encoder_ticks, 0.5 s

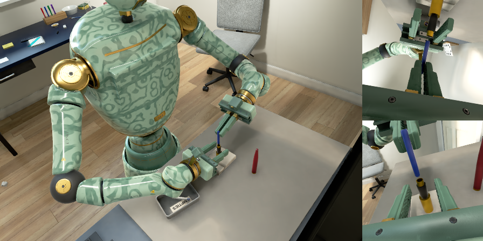R joints 56 40 -72 99 -52 37 -97, 460 4 76, 3 98 -18, 100 -3 -1, 42. L joints 45 34 -40 111 -102 67 117, 460 13 153, 3 -94 -33, 100 3 -1, 6. Torso joints 265. Base. Camera 813 -428 741, -57 46 -68, 70 70 -11
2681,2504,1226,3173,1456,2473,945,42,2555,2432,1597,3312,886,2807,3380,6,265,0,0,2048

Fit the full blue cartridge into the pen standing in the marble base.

2676,2502,1231,3170,1457,2476,934,8,2536,2430,1591,3296,892,2796,3349,0,265,0,0,2048
